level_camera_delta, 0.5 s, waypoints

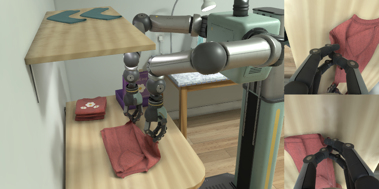R -78 698 1252, -1 100 1, 96 1 27, 0, tips 0 -6 144, 23 -9 141, 0 9 148, -23 -5 142. L 20 661 1019, -5 100 -2, -96 -5 -27, 0, tips 0 1 142, 23 10 141, 0 -14 148, -23 10 141. Base. Camera 750, -2 41 91, 100 5 0

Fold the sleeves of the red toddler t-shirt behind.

R490500497500500500501t500518489i500499500m500482493r500499499 L459500489499500501500t500487491i500500500m500518492r500501499 B500500500
